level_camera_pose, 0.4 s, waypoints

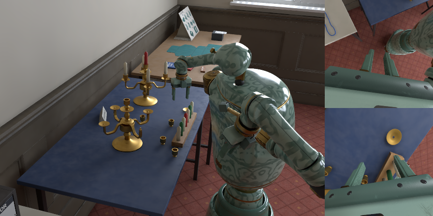R 137 872 1888, 1 100 -3, 95 0 31, 74. L 220 602 914, -25 90 35, 80 -1 60, 26. Base. Camera 985, 2 45 89, 100 -3 0
R534718722501600497595500531074 L555651478475590535580499560026 B500500500

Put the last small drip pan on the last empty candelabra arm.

R546735734501600500595499530074
